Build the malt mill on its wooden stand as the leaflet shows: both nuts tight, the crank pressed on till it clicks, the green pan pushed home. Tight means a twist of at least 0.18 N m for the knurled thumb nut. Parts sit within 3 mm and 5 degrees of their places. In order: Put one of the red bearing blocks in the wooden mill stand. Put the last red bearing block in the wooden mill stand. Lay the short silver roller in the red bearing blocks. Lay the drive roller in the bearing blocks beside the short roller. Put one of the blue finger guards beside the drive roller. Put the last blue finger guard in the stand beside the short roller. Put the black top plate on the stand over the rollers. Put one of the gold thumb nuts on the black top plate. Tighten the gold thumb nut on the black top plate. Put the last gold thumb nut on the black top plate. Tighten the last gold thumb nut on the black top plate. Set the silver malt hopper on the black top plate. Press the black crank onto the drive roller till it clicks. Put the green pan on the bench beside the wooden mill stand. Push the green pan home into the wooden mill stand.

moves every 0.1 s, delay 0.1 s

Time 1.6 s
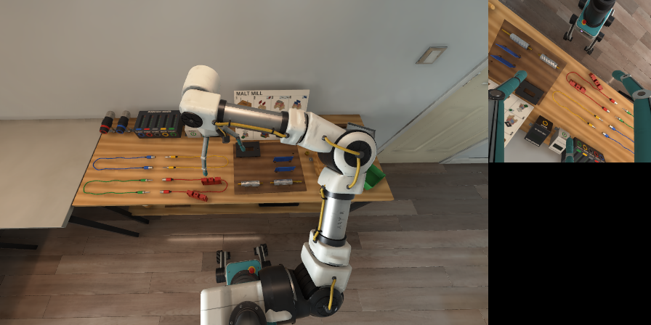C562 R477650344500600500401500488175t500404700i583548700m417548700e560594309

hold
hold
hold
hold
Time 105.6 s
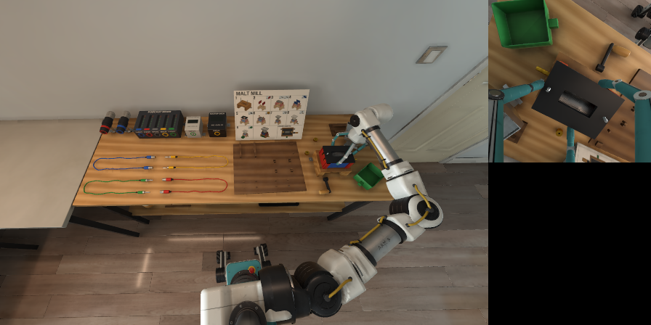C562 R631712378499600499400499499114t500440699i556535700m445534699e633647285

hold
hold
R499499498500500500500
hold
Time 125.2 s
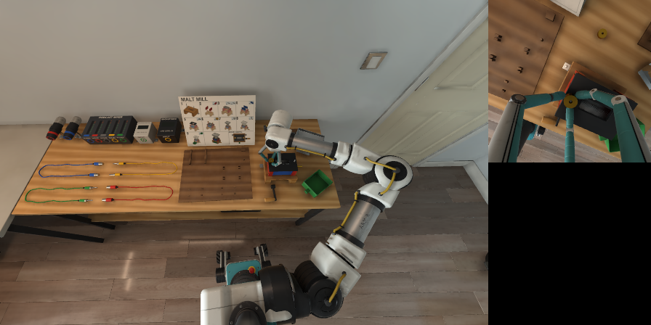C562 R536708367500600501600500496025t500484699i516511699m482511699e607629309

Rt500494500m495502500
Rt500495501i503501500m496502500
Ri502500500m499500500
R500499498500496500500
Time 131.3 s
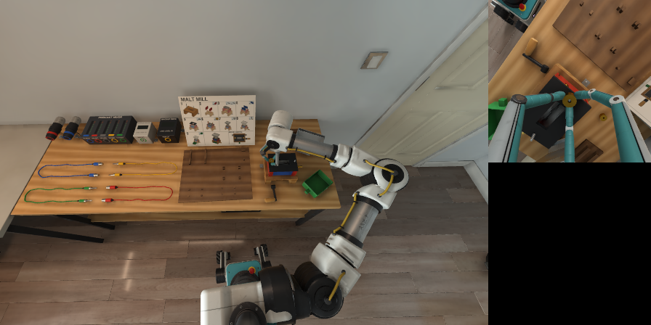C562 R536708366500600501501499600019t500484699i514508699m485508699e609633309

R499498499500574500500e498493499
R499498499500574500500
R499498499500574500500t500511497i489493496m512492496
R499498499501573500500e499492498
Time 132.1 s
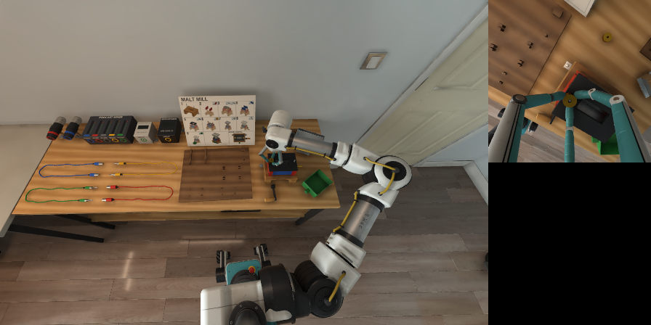C562 R536709367501600501600499498020t500485699i515508699m485509699e607629310

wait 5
R498497499
hold
hold
Rt500505499i494496498m506495498
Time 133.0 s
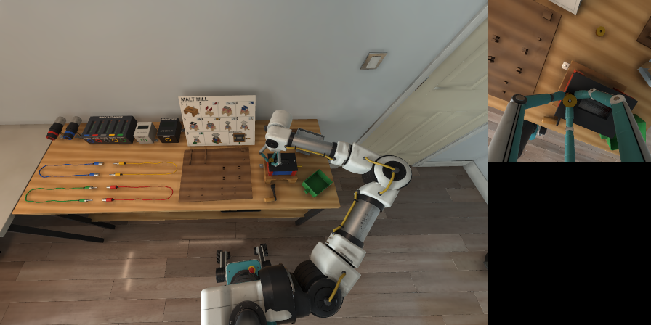C562 R536709367501600500600499493021t500484699i515508699m485509699e607629310

Rt500499500i500499500m500499500
Ri501500500m499500500
Rt500498500i501500500m499501500
R499498499t500498500i502501500m499501500
Rt500497500m498501500
Rt500494500i505503500m495502500
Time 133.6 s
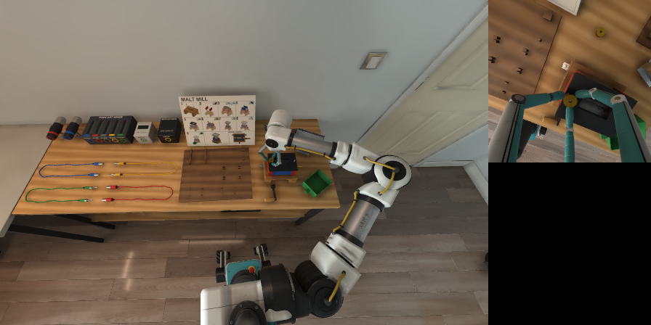C562 R536708367501600500600499493026t500482699i517509700m482510700e607629310

Ri504502500m496502500
Rt500496500m498501500
hold
R499499499500487500500
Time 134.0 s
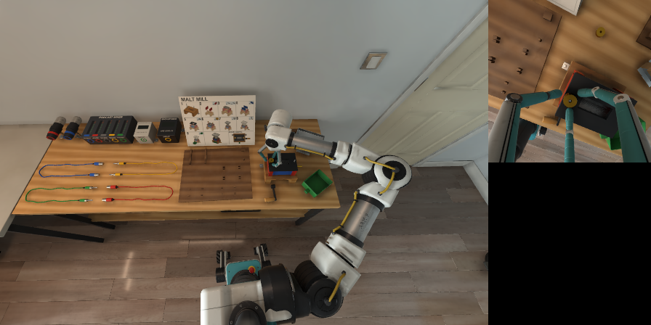C562 R536708367501600500600499493036t500476699i521512700m478512700e607629310

R499500499500464500500
R499500499500443500500e503507500
R500500498500432500500
R500499498500428500500
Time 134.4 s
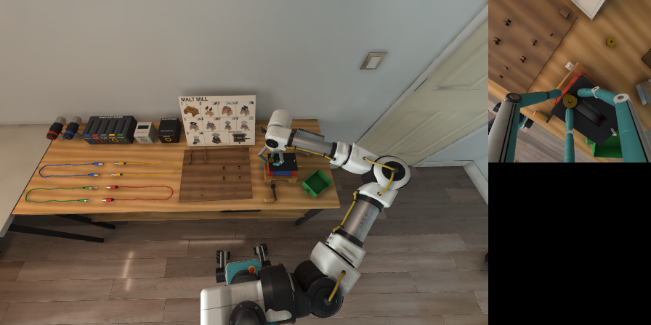C562 R536709367501600500593499536036t500476699i521512700m479512700e608631310

R500498498500427500500e503509502
R499498499500426499500
R499499499500426499500
R499499499500426499500e502508501
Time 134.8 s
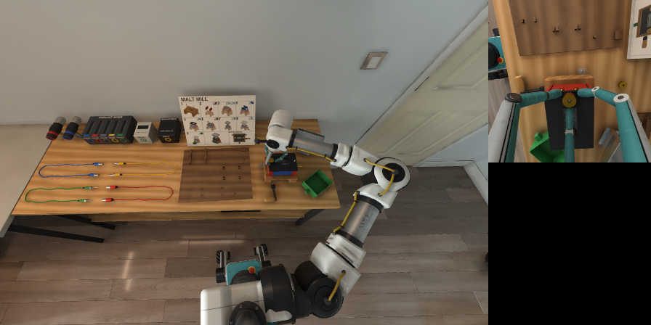C562 R536708367500600501533499594036t500476699i521512700m479512700e609633310

R499499499500427500500
R499499499499427500500
R499499499499426499500e500507502
R499499499500426499500
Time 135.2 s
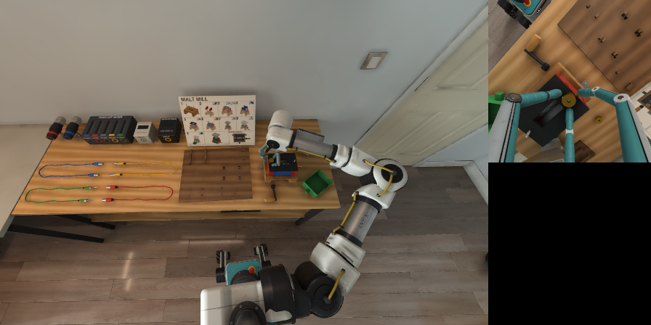C562 R536709367500600501450500586036t500476699i521512700m479512700e609636311

R499498499500426500500
R499498498500427500500e501507501
R499499499500427500500
R499499499500427499500e500504501
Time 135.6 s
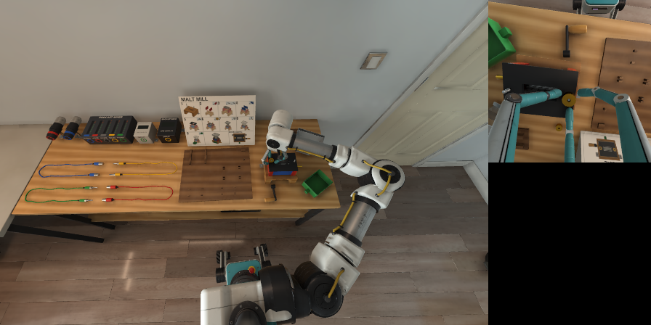C562 R536708367500600500401500517036t500476699i521512700m479512700e609638311

R499499499500426499500
R499498499500426499500
R499499499500426500500e501508501
R499499499500427500500
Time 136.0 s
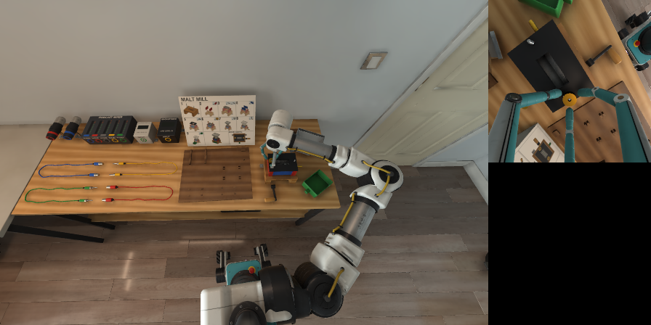C562 R536708367500600500424500436036t500476699i521512700m479512700e609640311

R499498499500427500500e500505501
R499498499500426499500
R499499499500426499500e501504500
R499499499500426499500
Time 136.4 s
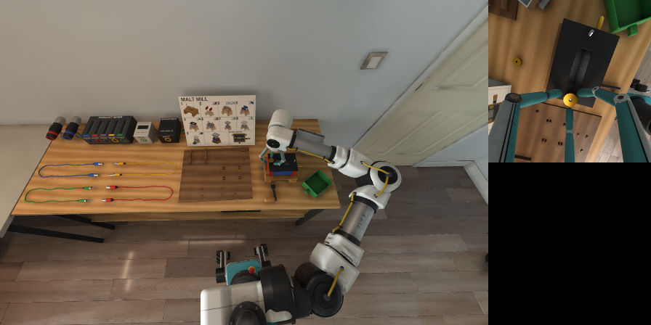C562 R536708367500600500500500400036t500476699i521512700m479512700e609641312

R499499499500427500500
R499498498500440500500t500505500i495498500m505497500
R499499498500463500500e502502499
R500499498500483500500t500505500i495498500m505497500
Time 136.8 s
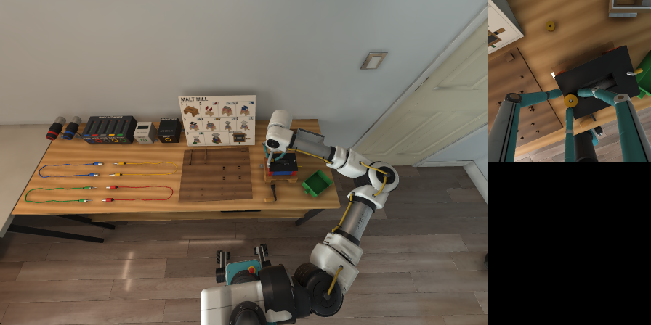C562 R536708367500600500571500429031t500478699i519511700m481511700e609643312

Rt500505500i495497500m505497500
R499498499t500505500i495497499m505497499
Rt500505500i499500499m502499499
Rt500502499i495497498m505497498
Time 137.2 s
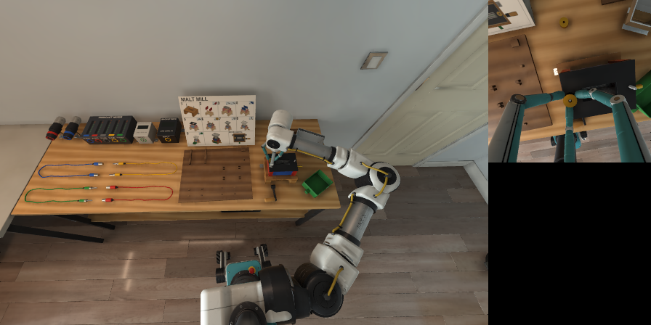C562 R536708367500600500577500436023t500484700i517510700m484509700e609642311

Rt500508497i487493495m513493495
Rt500513495i480488492m520488492
Rt500512496i481489493m519489493
R499498499500513500500i482490494
R499498499500536500500i482492494
R499498499500557500500e501499499
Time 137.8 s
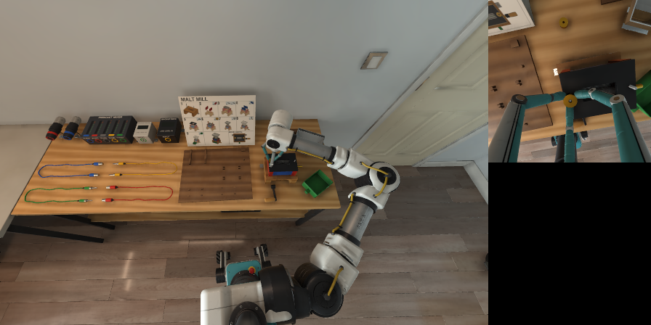C562 R536708367500600500571500430020t500485699i515507699m486509700e609642311

R499498499501569500500
R499498499501572500500e501494498
R499498498501573500500
R498498498500574500500i480493493m518488493
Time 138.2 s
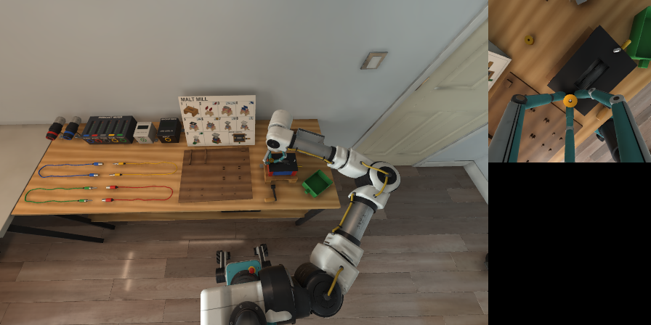C562 R536708367500600500501500400020t500485699i516508700m486509700e609641311

R498498499500574500500t500513495i479492492m518488492e500495499
R498498499500574500500t500514495i477492492m519488492
R498498499501574500500
R498498499501574501500e501495498
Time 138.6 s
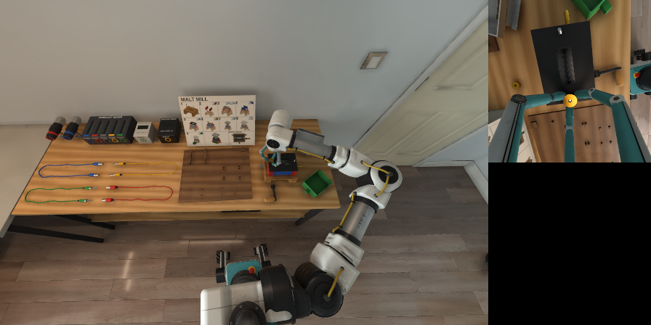C562 R536709367501600500424500435019t500485699i515508700m486508700e609639311

R498498499501574501500
R498498499501573501500
R498498499500573500500e501494498
R498498499500574500500
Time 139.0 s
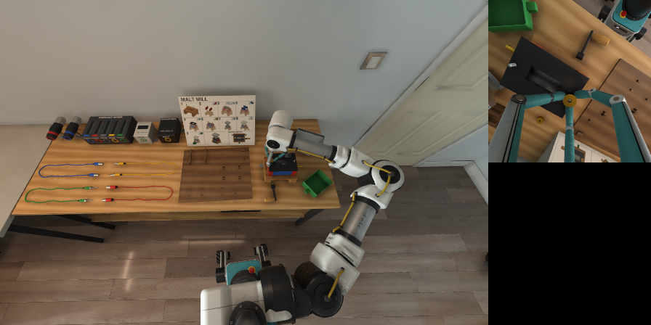C562 R536709367500600501401500516019t500485699i515508700m486508700e609638311

R497498500500574500500
R498498500501574500500
R498498500501574500500e499493499
R498498500501574500500i480492492m521490492
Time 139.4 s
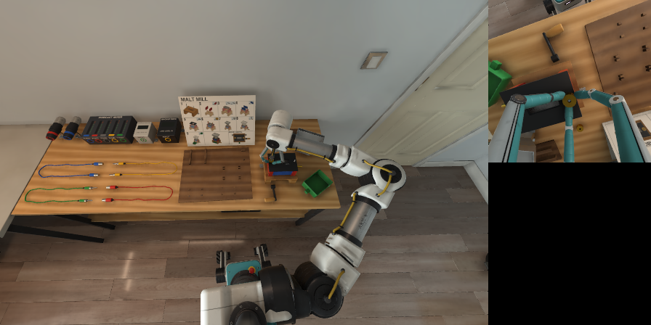C562 R536709367501600500449500586019t500484699i514508699m485507700e608635310

R498498500501573501500e501490498
R499498500501573501500
R499497499501574501500
R499497500500574500500e499493498
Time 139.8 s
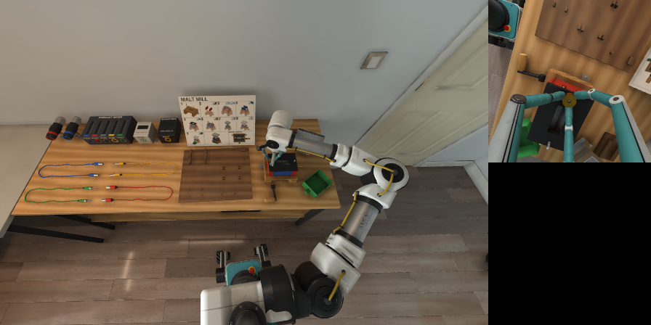C562 R536709367500600501533499595019t500485699i514508699m485507700e608632310

R499498500500574500500
R499498499501574500500t500512496i484494494m519491493
R499497499501574500500t500510497i486495495m517492494e499492498
R499497499501561500500t500509497m516493494
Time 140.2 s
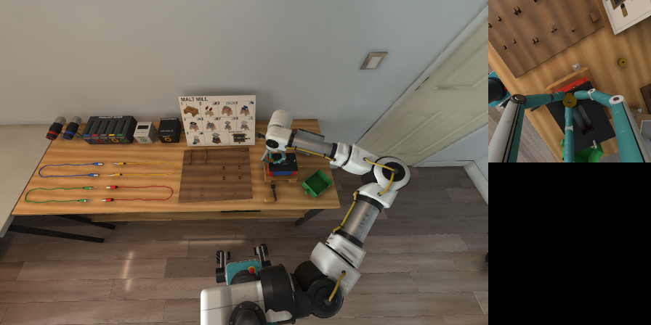C562 R536709367501600500594499535019t500485699i514508699m485508700e608630310

R499498499500537500500m517492494
hold
R499498499500505500500
hold
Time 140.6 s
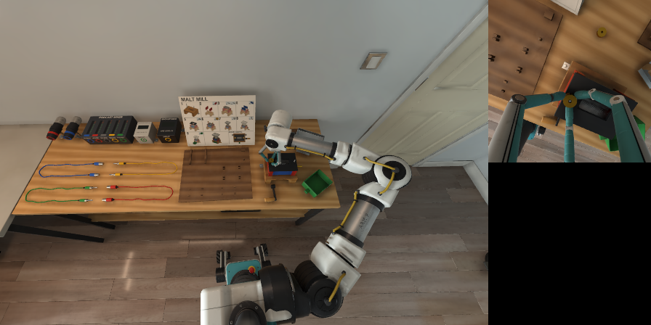C562 R536709367501600500600499493020t500485699i514509699m485508700e607629310

hold
Rt500507498i489496497m512494496
Rt500502500i496499499m504498499
Rt500499500i501500500m499500500
Rt500499500i501500500m499501500
R499498499t500498500i501501500m499501500
Rt500498500i502501500m499501500
Rt500494500i505503500m495503500
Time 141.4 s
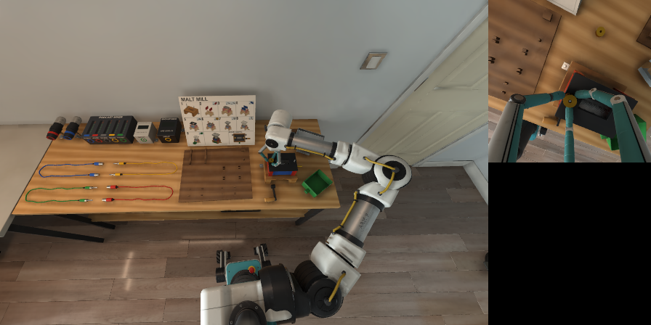C562 R536709367501600500600499492025t500482699i517510700m482510701e607629310

Rm496503499
Rt500495500m497502499
hold
R499499499500496500500
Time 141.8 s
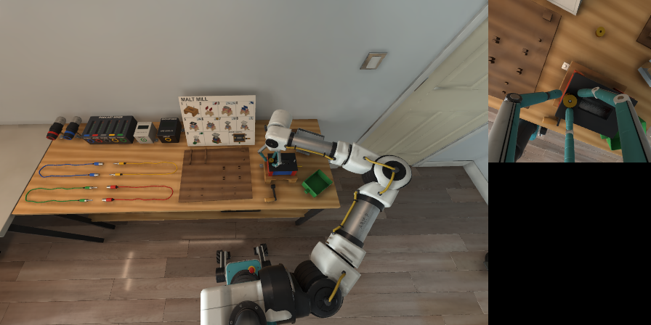C562 R536709367501600500600499492036t500476699i521512700m479512700e607629310

R499499499500476500500
R499499499500453500500
R499500498500436500500e504510500
R500499498500429500500
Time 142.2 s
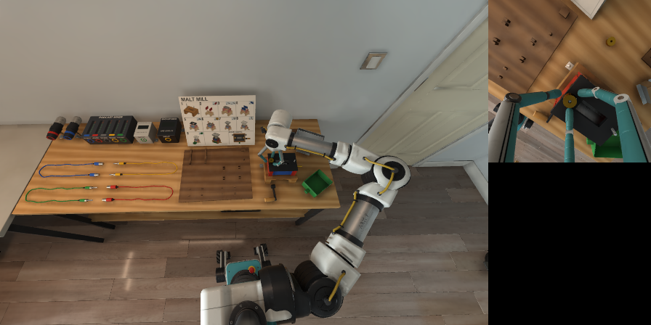C562 R536709367500600500594500535036t500476699i521512700m479512700e608631310

R500499499500427500500e503507500
R499498499500427500500
R499499499500426499500
R499499499500426499500e503510501
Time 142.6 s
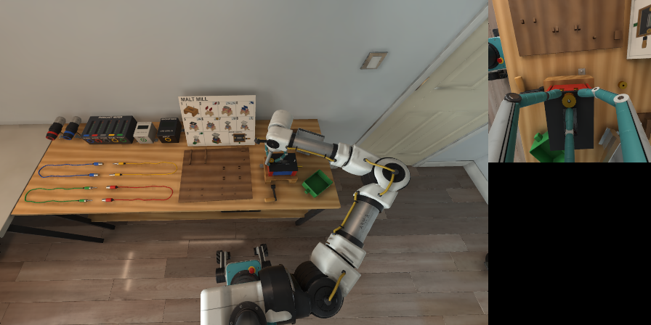C562 R536709367500600501534499594036t500476699i521512700m479512700e609633310

R499499499500426499500
R499499498500427500500e502505500
R499499498500427500500
R499498499500427499500
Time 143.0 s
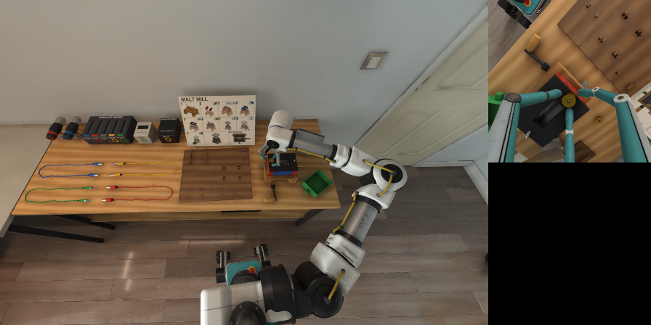C562 R536708367500600501450499587036t500476699i521512700m479512700e609635310

R499498499500426499500e500508502
R499498499500426499500
R499499499500426499500e502506500
R499499499500426499500
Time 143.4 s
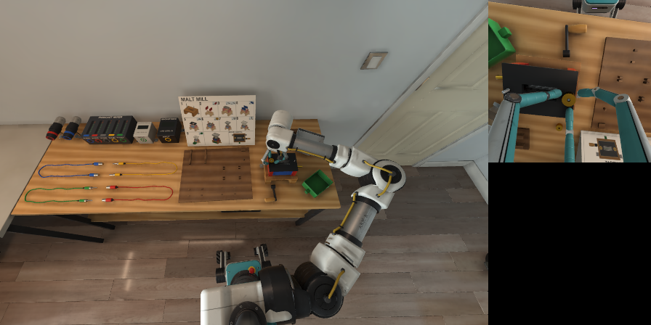C562 R536708367500600501400500506036t500476699i521512700m479512700e609637311

R499499499499427499500
R499499498499427499500e501507501
R499499499500427500500
R499499499500426500500e500505501
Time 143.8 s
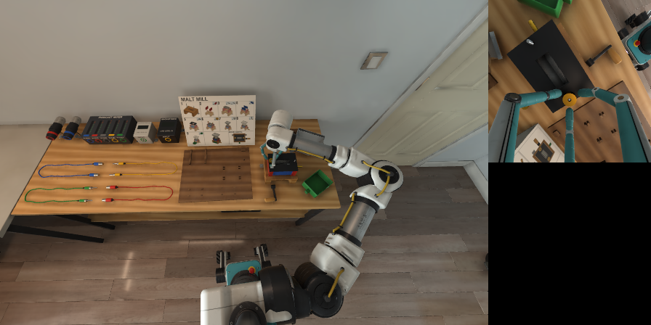C562 R536708367500600500423500436036t500476699i521512700m479512700e609639311

R499499499500426500500
R499498499500426499500
R499498499500427499500e500505501
R500499499500427499500
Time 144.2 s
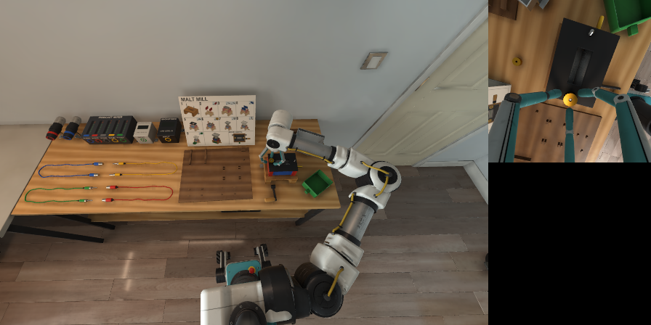C562 R536708367500600500500500400036t500476699i521512700m479512700e609641311

R499499499500426500500
R499499498500430500500t500501501i497498500m503499500e501505500
R499499499500450500500t500504501i495497500m505498500
hold
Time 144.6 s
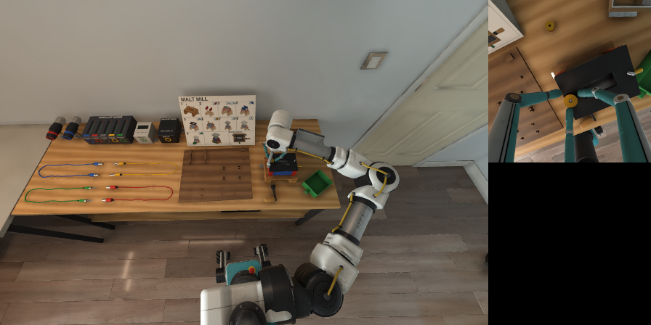C562 R536709367500600500574500432029t500478700i518510700m482511700e609643312

Rt500506500i495497500m504497500
R499499499500498500500t500506500i495497500m504497500
Rt500506500i495497500m504497500
Rt500506500i499499499m500500499
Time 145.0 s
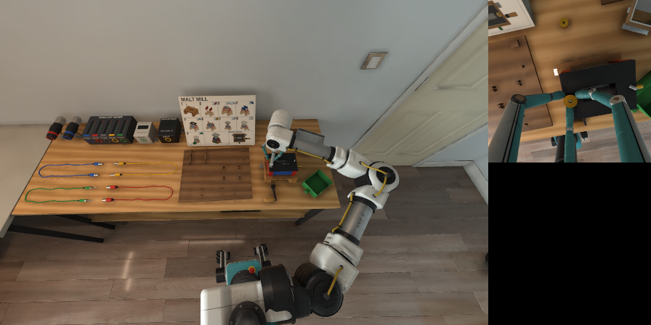C562 R536709367500600500576500435022t500484700i515509701m484509700e609643312

Rt500504498i493496497m505497498
Rt500510496i486492494m513493495
Rt500514494i479488492m520488493
R499498498500504500500t500515494i478488491m520488492
R499498498500524500500
R499498498500547500500i479489492m520489492
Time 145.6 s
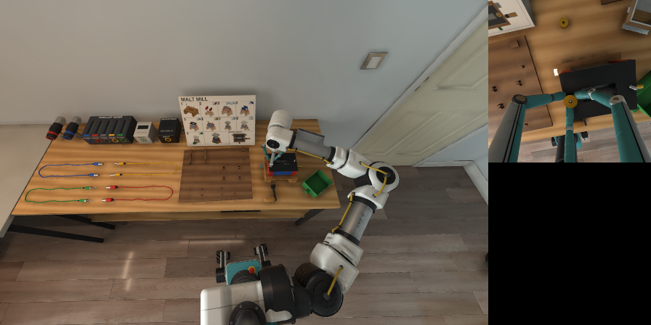C562 R536709367500600500574500433019t500486699i514508699m485509699e609643312

R499498498500564500500t500514495i478490492e502496498
R499498498501571500500i478491492
R499498498501573500500i477492492m518487493
R499497498501573500500e501494498
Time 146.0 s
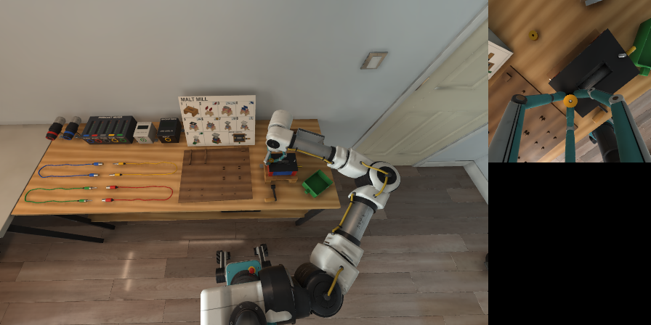C562 R536709367500600500511500401019t500485699i515506700m487509699e609641311

R498498498500574500500
R498498498500574501500i476493491
R498498499500574501500e500496499
R498497499501573500500
